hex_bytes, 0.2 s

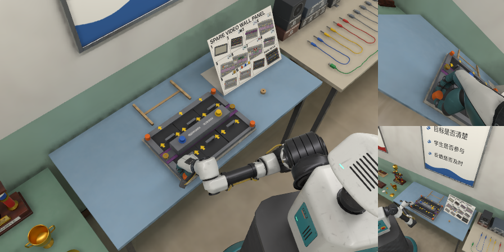R -22 1305 652, 0 100 0, -66 0 75, 14, tips 16 31 124, 25 61 125, 7 60 125, -10 43 56, -22 42 51. Base. Camera 1367, -1 82 57, 100 1 0

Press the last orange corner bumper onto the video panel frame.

806807804800800800FE7800800800800800800800800800800800800800800800800800800
